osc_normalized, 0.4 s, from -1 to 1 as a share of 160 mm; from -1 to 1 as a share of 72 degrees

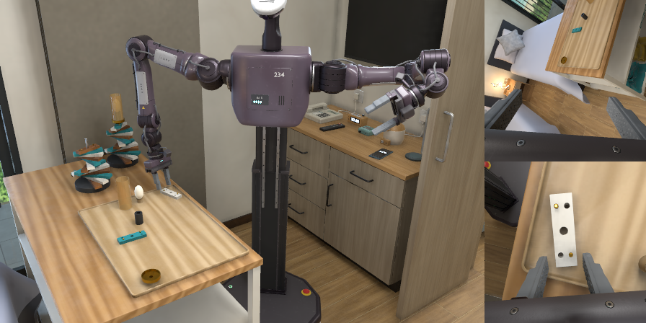R 52 -445 41, 13 21 -97, 85 -52 0, 44. L 386 333 472, 20 -84 -50, -55 33 -77, 110. Base. Camera 1786 100 951, -91 -11 -41, -12 99 0

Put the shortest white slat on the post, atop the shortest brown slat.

[0.004, -0.001, -0.110, 0.000, 0.000, 0.000, 0.20, 0.002, -0.003, 0.000, 0.000, 0.000, 0.000, -1.00, 0.000, 0.000, 0.000]
